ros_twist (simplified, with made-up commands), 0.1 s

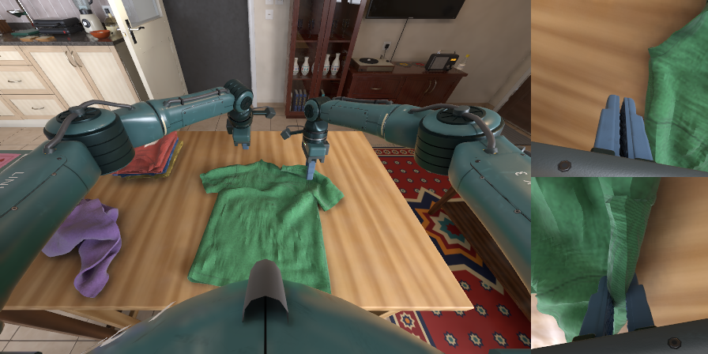R 571 -143 830, -20 0 -98, 98 1 -20, 13. L 660 68 884, 34 0 -94, -94 0 -34, 3. Base. Head 0 45. Camera 111 0 1279, 71 0 -71, 0 -100 0

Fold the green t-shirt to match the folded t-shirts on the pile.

right_twist: {linear: {x: -0.001, y: -0.001, z: 0.004}, angular: {x: 0.00, y: 0.05, z: -0.04}}
right_gripper: {position: 0.040}
left_twist: {linear: {x: 0.000, y: 0.000, z: 0.000}, angular: {x: 0.00, y: 0.00, z: 0.00}}
left_gripper: {position: 0.007}
cmd_vel: {linear: {x: 0.000, y: 0.000}, angular: {z: 0.00}}
head: {pan: 0.00, tilt: 0.00}
